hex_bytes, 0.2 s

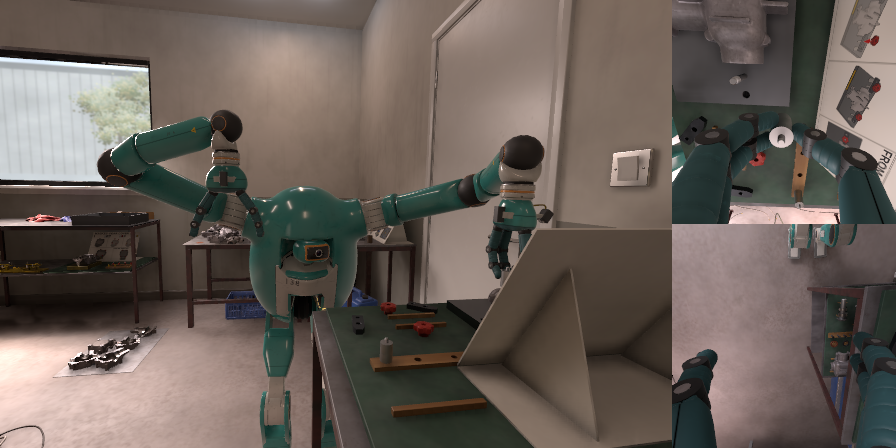R -249 95 725, 0 100 0, 99 0 15, 126, tips 0 -75 146, 12 74 147, -12 74 147. L 351 157 618, -2 100 0, 15 0 -99, 12, tips 0 15 145, 12 -13 146, -12 -15 147. Base. Camera 1178, 0 10 99, 100 -2 0

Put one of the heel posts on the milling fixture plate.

800800800800800800000800800800800800800800800800A357717807F4808800FFF800800800800800800800800800800800800
